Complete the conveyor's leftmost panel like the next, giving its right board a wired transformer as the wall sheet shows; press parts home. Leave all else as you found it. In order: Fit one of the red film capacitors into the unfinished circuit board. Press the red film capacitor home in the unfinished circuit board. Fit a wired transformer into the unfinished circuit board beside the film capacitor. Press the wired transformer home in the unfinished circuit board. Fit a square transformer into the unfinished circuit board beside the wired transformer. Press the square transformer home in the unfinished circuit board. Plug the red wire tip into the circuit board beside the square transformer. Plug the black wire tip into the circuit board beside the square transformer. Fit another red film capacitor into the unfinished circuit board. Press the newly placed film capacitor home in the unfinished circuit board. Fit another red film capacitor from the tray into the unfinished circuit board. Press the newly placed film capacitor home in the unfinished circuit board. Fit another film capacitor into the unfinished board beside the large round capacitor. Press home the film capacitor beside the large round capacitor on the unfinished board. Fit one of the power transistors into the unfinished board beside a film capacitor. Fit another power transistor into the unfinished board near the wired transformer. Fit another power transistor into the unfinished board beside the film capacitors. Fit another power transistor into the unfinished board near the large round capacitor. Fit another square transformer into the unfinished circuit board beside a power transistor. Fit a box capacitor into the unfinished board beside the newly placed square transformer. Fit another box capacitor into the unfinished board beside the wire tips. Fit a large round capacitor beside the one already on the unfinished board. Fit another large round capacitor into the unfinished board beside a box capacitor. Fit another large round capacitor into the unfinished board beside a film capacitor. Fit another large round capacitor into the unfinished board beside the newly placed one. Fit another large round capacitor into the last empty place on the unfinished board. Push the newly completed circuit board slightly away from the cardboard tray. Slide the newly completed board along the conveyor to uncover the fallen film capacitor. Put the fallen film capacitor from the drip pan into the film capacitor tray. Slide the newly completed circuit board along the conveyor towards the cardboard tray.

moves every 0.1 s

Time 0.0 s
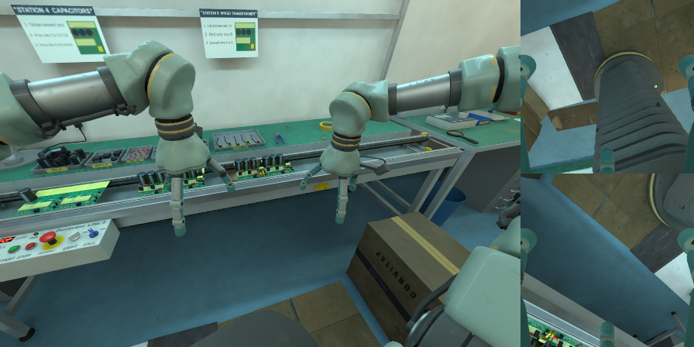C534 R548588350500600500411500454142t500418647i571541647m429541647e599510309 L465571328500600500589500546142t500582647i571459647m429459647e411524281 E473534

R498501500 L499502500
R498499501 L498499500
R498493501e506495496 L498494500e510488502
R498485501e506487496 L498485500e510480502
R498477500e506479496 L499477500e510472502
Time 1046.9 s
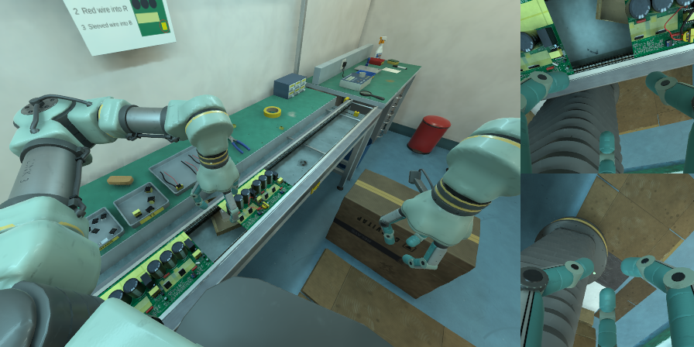C544 R576598296500600500581500441032t500476646i521512646m479512647e632533245 L478603327500600500544500590085t500551647i544475647m457475647e408546321 E522542

hold
hold
hold
hold
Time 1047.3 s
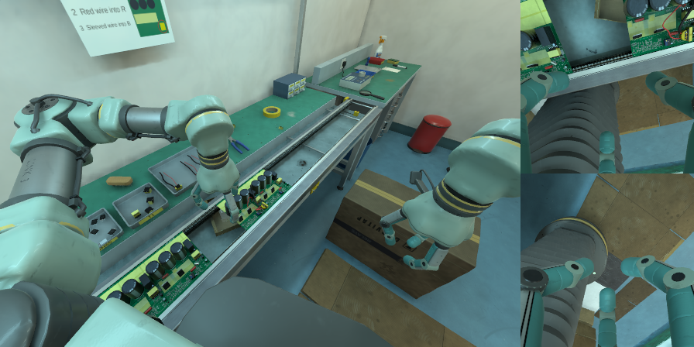C544 R576598296500600500581500441032t500476646i521512646m479512647e631533245 L477603327500600501544500590085t500551647i544475647m457475647e407546321 E522542

hold
hold
L481505505500495500500
L462508511500491500500
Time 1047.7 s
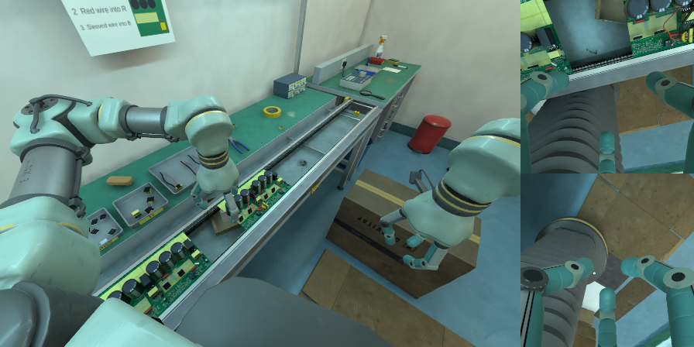C544 R576598296500600500581500441032t500476646i521512646m479512647e631533245 L476604327500600500543500590085t500551647i544475647m457475647e405547320 E522542

L447511516500487500500
R498500497 L447511517501487500500
L448511518501487501500
L449511518500488501500
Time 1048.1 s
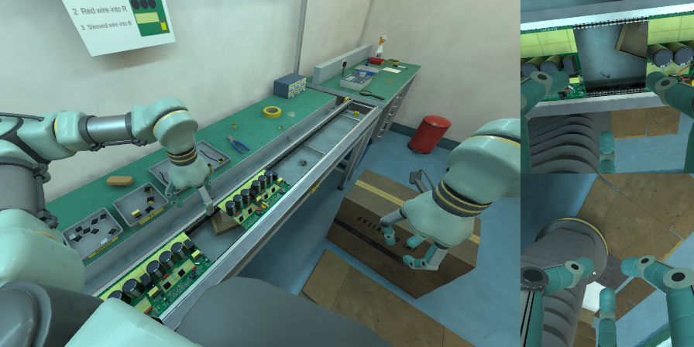C544 R576598296500600500581500441032t500476646i521512646m479512647e631533245 L456608335500600501527499596085t500551647i544475647m457475647e389550307 E522542

L449511517500488501500
L449511517500487500500
L449511517501487500500
L448511517501487500500
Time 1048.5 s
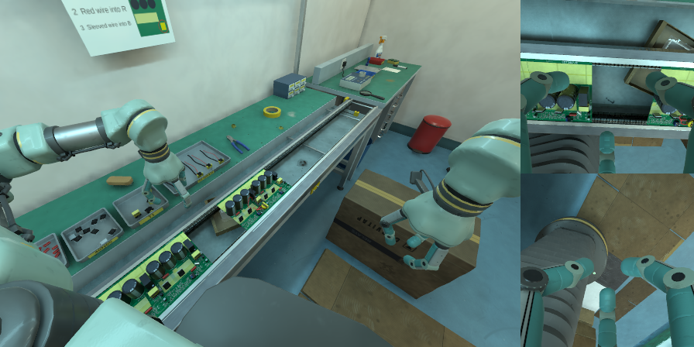C544 R576598296500600500581500441032t500476646i521512646m479512647e631533245 L436612342500600500511500599085t500551647i544475647m457475647e378553295 E522542

L448511517500488501500
L448511518500487501500
L449511518500487501500
L448511518501487500500
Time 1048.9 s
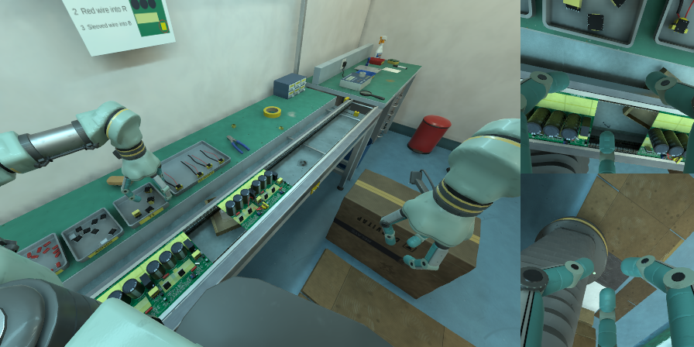C544 R576598296500600500581500441032t500476646i521512646m479512647e631533245 L417616349499600500495500600085t500551647i544475647m457475647e373555287 E522542

L448511517501488500500
L448510517501488501500
L449510517500487501500
L450510517500487501500
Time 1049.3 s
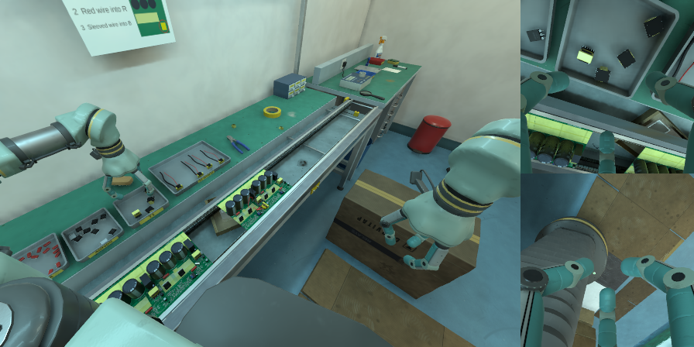C544 R576598296500600500581500441032t500476646i521512646m479512647e632533245 L397620356499600500479500598085t500551647i544475647m457475647e371555283 E522542

L458509513500489500500
L469506509501493500500
L483503504501496501500
hold
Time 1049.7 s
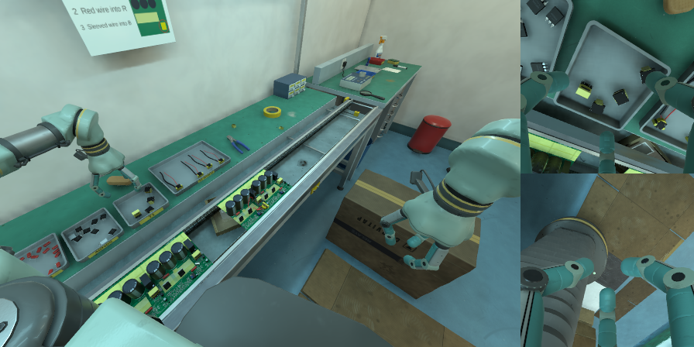C544 R576598296500600500581500441032t500476646i521512646m479512647e632533245 L384623361499600500468500595085t500551647i544475647m457475647e372556284 E522542

hold
L501500497500500500500
hold
L502501498500499500500t500496500i496502500m503502500
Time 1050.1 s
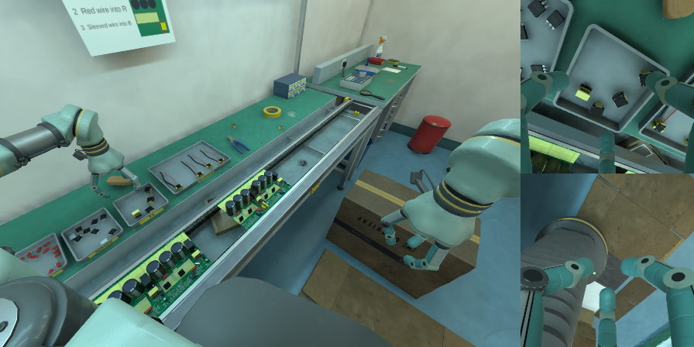C544 R576598296500600500581500441032t500476646i521512646m479512647e632533245 L384623361499600500468499595085t500551647i544475647m457475647e372556284 E522542

L507505499500493500500t500488500i489506500m510506500
L513509500500486499500t500488500m510506500
L516512500500481499500t500488500i489506500m510506500
L517513501500480499500t500488500i489506500m511506500e521504536
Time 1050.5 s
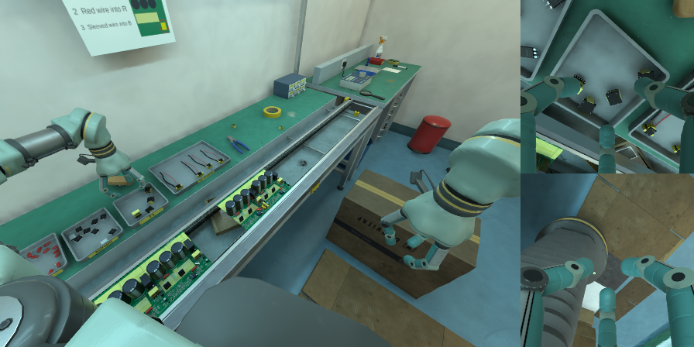C544 R576598296500600500581500441032t500476646i521512646m479512647e632533245 L388626362499600500451500587059t500537647i532481647m467481647e373556286 E522542

L516514501500480500500t500488500i489506500m511506500e522504535
L517513501500480500500t500489500i490506500m510506500
L518513501500482500500t500496498i495503498m505503498
L520512501500485499500t500497500i497501500m503502500
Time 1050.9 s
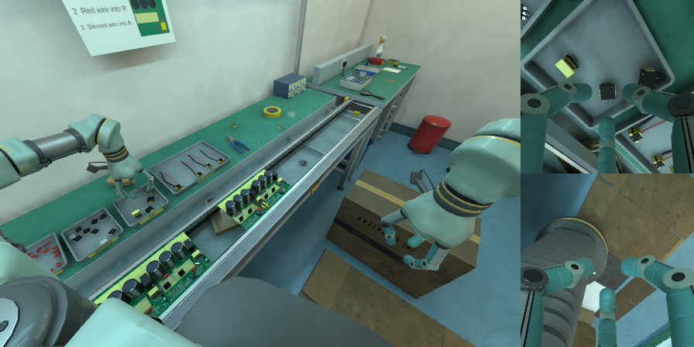C544 R576598296500600500581500441032t500476646i521512646m479512647e632533245 L394631363499600500432500573036t500526646i522487646m477487646e375557289 E522542

L514508500500491499500t500496499i496502499m504503499
Lt500491498i490506497m510506497
L501501497500499500500t500499500i498501500m502501500
Lt500502501i502499501m499499501
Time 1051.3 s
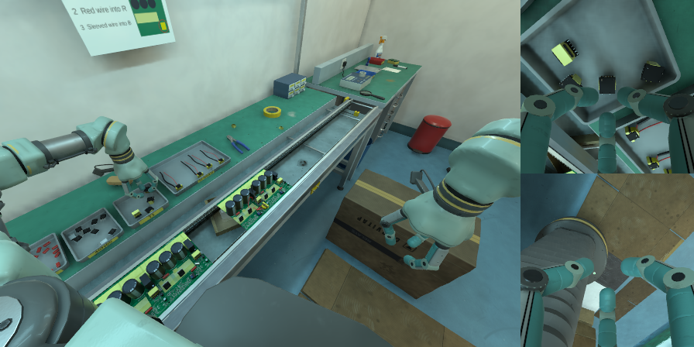C544 R576598296500600500581500441032t500476646i521512646m479512647e631533245 L397633364500600500428500569024t500521645i517490645m483490645e376557291 E522542

hold
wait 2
L500499497
L498499497m499500500
hold
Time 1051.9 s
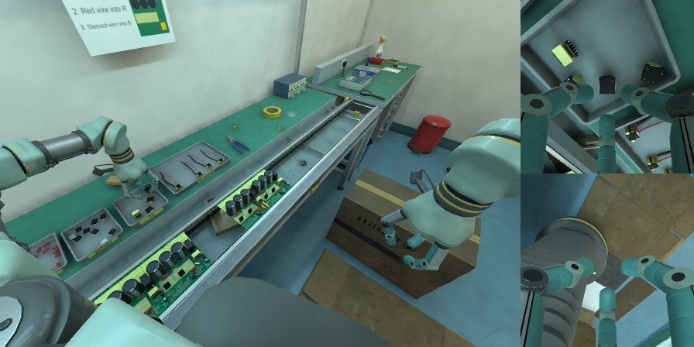C544 R576598296500600500581500441032t500476646i521512646m479512647e631533245 L397633364500600500428500569032t500524647i521488647m479488647e376557291 E522542

hold
hold
L502511497
L503522497
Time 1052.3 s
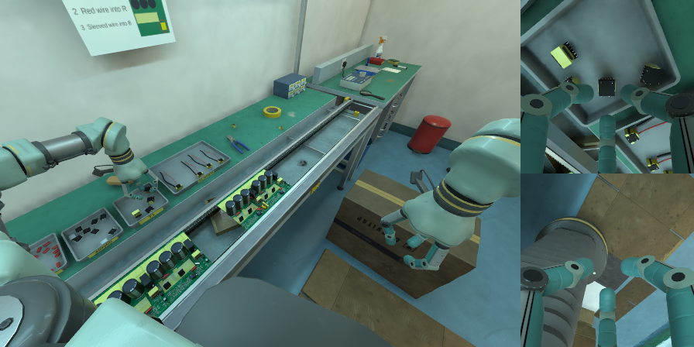C544 R576598296500600500581500441032t500476646i521512646m479512647e632533245 L397635364500600500428500569032t500524647i521488647m479488647e376557291 E522542

L503525497500499501500
L501520497
L501514497
L500511497
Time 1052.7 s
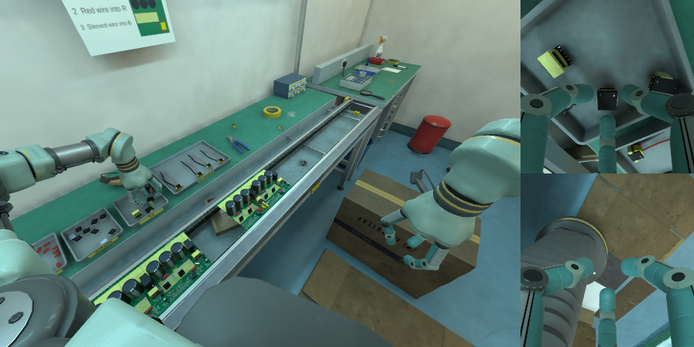C544 R576598296500600500581500441032t500476646i521512646m479512647e632533245 L397642364500600500427500568032t500524647i521488647m479488647e377559292 E522542

L501509497
L500507497
hold
L500502497
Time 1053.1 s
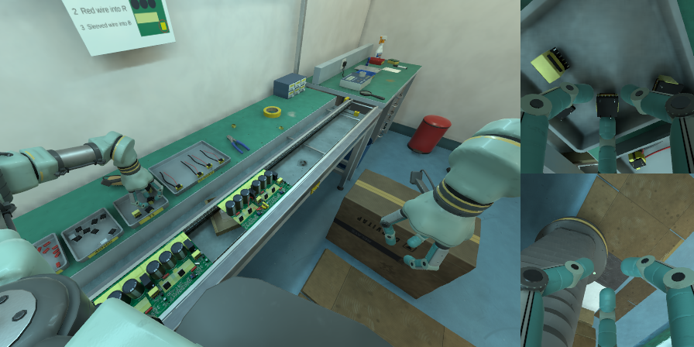C544 R576598296500600500581500441032t500476646i521512646m479512647e632533245 L397644364500600500427500568032t500524647i521488647m479488647e377560293 E522542

hold
Lt500495500i496503500m505502500
Lm504502500
Lt500495500m504502500
Lt500495500i495502500m505503500
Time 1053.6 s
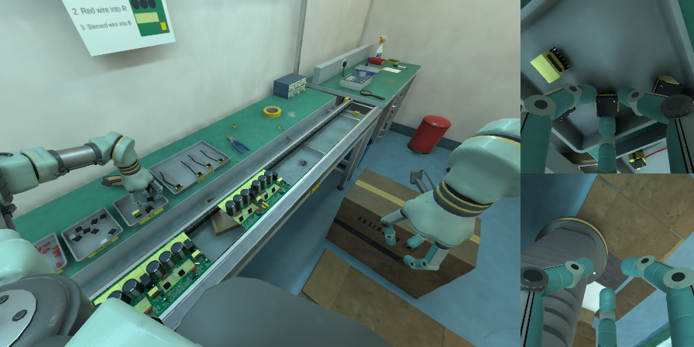C544 R576598296500600500581500441032t500476646i521512646m479512647e631533245 L397644364500600500427500568025t500520647i518490647m482489647e377560293 E522542

Lt500497499i496502498m504502498
Lt500495497i492505496m508505496
Lt500492495i489507493m511507493
Lm510506495
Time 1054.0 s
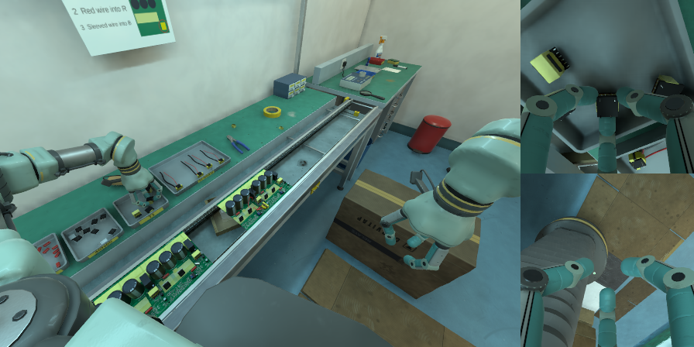C544 R576598296500600500581500441032t500476646i521512646m479512647e632533245 L397644364500600500427500568021t500519646i516490646m484491646e377560293 E522542

Li490506495
Lt500492497i491506496m508504497
Li492507496
hold
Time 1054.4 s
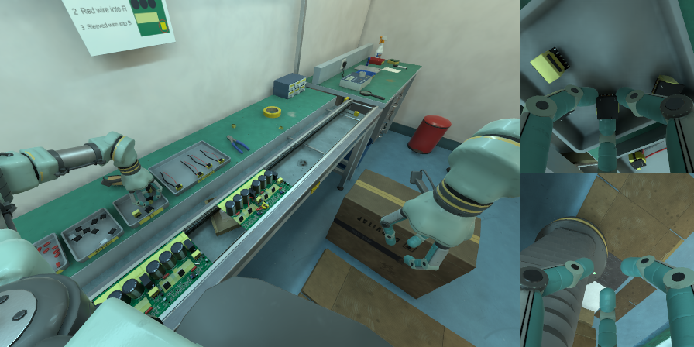C544 R576598296500600500581500441032t500476646i521512646m479512647e632533245 L397644364500600500427500568020t500519646i516490646m485491645e377560293 E522542

hold
R500499501502504505500 L500496497
R499498504504507510500 L500491497
R499497505505510514500 L501484497
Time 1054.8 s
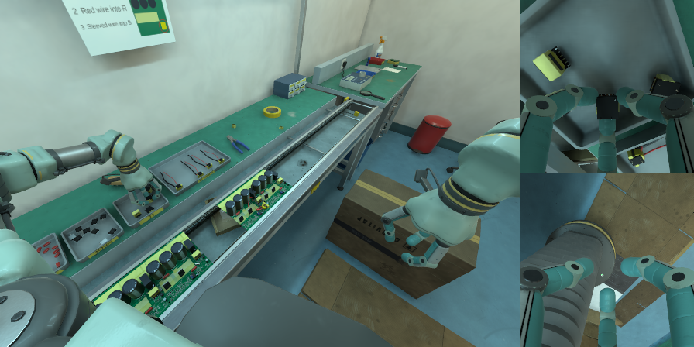C544 R576597297493600503577508437032t500476646i521512646m479512647e633535243 L397643364500600500427500568020t500519646i516490646m485491645e377560293 E522542

R499497506505510515500 L501479497
R498497506504510515500 L502476497i492508496
R498497507504509515500 L504475496
R498497507504509515500 L515472494
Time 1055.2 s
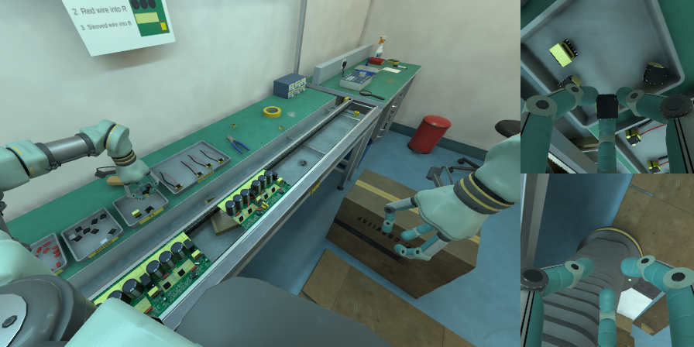C544 R574596300477597510567523429032t500476646i521512646m479512647e637542237 L397635364500600500427499568020t500519646i517491646m486491645e376558291 E522542

R498497506503509515500 L528469492
R498497506502510515500 L541468489499501499500
R499497506502509515500 L548470488498501497500
R499497506502509516500 L552475487496503491500
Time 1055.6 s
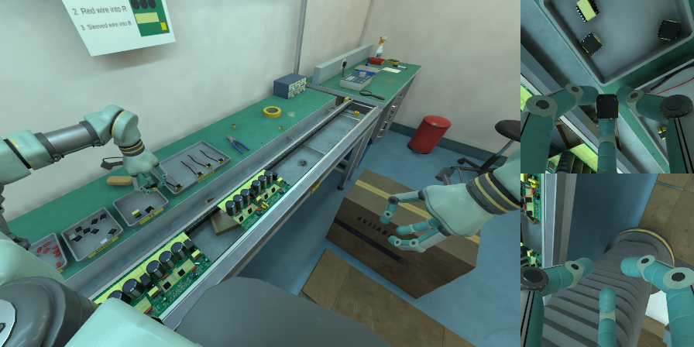C544 R573594304459589517550538422032t500476646i521512646m479512647e640548232 L412622361502600499428502569020t500519646i517491646m486491645e376556292 E522542

R498497506502509516500 L554480487494504485500t500491496i491508495m505504497
R498497507501509516500 L554484487493505481500e523500531
R497497507501508516500 L554485487493505480500e524500531
R498497507500508517500 L554484487493505480500
